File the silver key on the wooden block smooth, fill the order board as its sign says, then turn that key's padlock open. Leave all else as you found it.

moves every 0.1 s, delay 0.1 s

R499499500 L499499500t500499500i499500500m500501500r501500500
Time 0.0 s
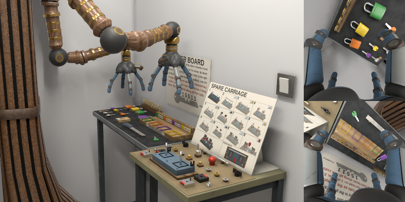C513 R524591720500600500471500596196t500390679i609500679m500609679r391500679e460527638 L460618841500600500529500404195t500610679i610500679m500390679r390500679e364563804

R497500502500501500500t500506500i494500500m500494500r506500500 L499499501500501500500t500494500i494500500m500506500r506500500
R495500504500504500500t500512500i489500500m500489500r511500500 L498499501500504500500t500488500i488500500m500512500r512500500
R492501507500507500500t500511500i489500500m500489500r511500500 L498498502500508500500t500489500i488500500m500512500r512500500
R488503511500511500500t500509500i489500500m500489500r511500500 L497497502500511500500t500491500i489500500m500511500r511500500
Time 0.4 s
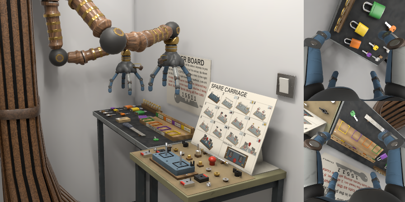C513 R523591722500600500477500597179t500401679i599500679m500599679r401500679e459528639 L460618841500600500523500403178t500599679i599500679m500401679r401500679e364563804

R484504514500515500500t500506500i489500500m500489500r511500500 L497496503500514500500t500494500i489500500m500511500r511500500
R482504516500517499500t500505500i489500500m500489500r511500500 L497495503500516500500t500495500i489500500m500511500r511500500
R482505518500517499500t500505500i489500500m500489500r511500500 L497495503500517500500t500495500i489500500m500511500r511500500
R482505517499517500500t500507500i489500500m500489500r511500500 L497495503500518500500t500493500i489500500m500511500r511500500
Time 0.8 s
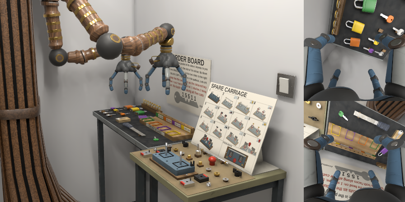C513 R517593727500600501498499600161t500407679i588500679m500588679r412500679e455533643 L460616842500600500502500400160t500592679i588500679m500412679r412500679e364563804

R482505517499518500500t500508500i489500500m500489500r511500500 L497496504500518500500t500492500i489500500m500511500r511500500
R482505517500518500500t500508500i489500500m500489500r511500500 L497496504500518500500t500491500i488500500m500512500r512500500
R481505517500517500500t500508500i489500500m500489500r511500500 L497495503500517500500t500491500i488500500m500512500r512500500
R481505517500517500500t500509500i489500500m500489500r511500500 L497495502500517500500t500491500i488500500m500512500r512500500
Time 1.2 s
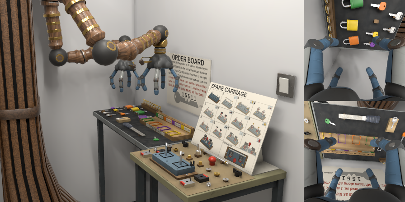C513 R509596736500600500528500596136t500418679i574500679m500574679r426500679e448542652 L459614843500600500472500404134t500581679i572500679m500428679r428500679e364563804

R481505517500518500500t500509500i488500500m500488500r512500500 L497495503500518500500t500491500i488500500m500512500r512500500
R482505517500518500500t500509500i488500500m500488500r512500500e489511516 L497495503500518500500t500491500i488500500m500512500r512500500
R482505517500517500500t500509500i488500500m500488500r512500500 L497495503500517500500t500490500i488500500m500512500r512500500
R482505516500517500500t500511500i487500500m500487500r513500500 L497495503500517500500t500488500i488500500m500512500r512500500
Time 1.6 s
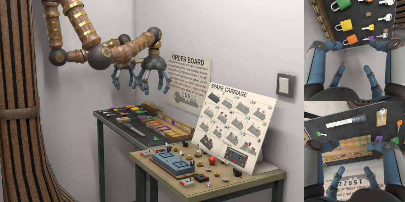C513 R501598743500600500553500585111t500429679i560500679m500560679r440500679e442548659 L458612845500600500447500415108t500570679i559500679m500441679r441500679e364563804

R482505516500517500500t500512500i487500500m500487500r513500500 L497495503500517500500t500488500i487500500m500512500r513500500
R482505516500518500500t500512500i488500500m500488500r512500500 L497495503500518500500t500488500i487500500m500513500r513500500
R481506517500518500500t500513500i494500500m500494500r506500500 L497495502500518500500t500487500i487500500m500513500r513500500
R481505517500517499500t500513500i496500500m500496500r504500500 L497495502500517500500t500487500i487500500m500513500r513500500
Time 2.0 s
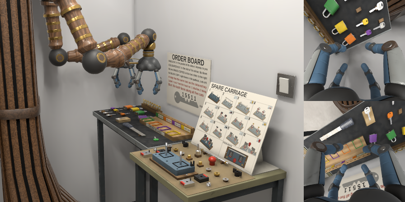C513 R493601750499600500575500567083t500444679i546500679m500546679r454500679e434553668 L457610846500600500426500433078t500554679i544500679m500456679r456500679e364563804

R482505516499517499500t500502499i497500499m500497499r503500499 L497495503500517500500t500487500i487500500m500513500r513500500
R482505516500518500500t500506498i489500497m500489497r511500497 L497495503500518500500t500487500i489500500m500511500r511500500
R482505516500518500500t500504500i499500500m500499500r501500500 L497495502500518500500t500487499i494500499m500506499r506500499
R482505516500517500500t500506499i495500498m500495498r505500498e488506515 L497495502500517500500t500487499i496500499m500504499r504500499
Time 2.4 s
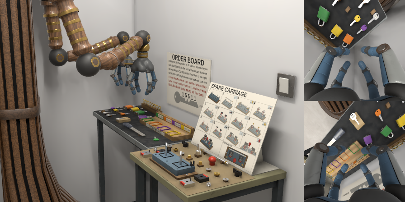C513 R486603758500600500590500544068t500453678i540500678m500540678r460500678e426557676 L456608847500600500410500456049t500538679i531500679m500469679r469500679e364563804

R482505516500517499500t500510497i490500496m500490496r510500496e488505514 L497495502500517500500t500497498i493500497m500507497r507500497
R482505516500518499500t500501501i504500501m500504501r496500501 L498495503500518500500t500493496i484500493m500516493r516500493
R482505516500518500500t500499501 L498495503500518500500t500497501i500500501m500500501r500500501
R481506516500517500500t500496502 L497495502500517501500t500495499i496500498m500504498r504500498
